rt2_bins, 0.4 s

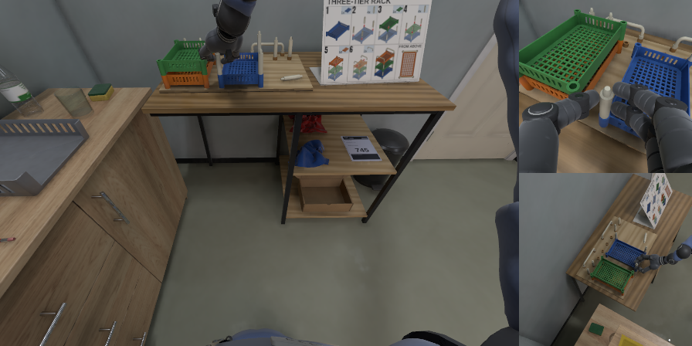R 952 102 125, 76 29 -57, 36 -93 0, 16, tips 0 -20 177, 15 19 178, -15 19 178. Base. Camera 136 -7 379, 69 -3 -72, -5 -100 0

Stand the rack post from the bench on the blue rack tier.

0 128 128 128 128 128 128 255 128 136 125 128 122 125 128 123 126 128 128 128
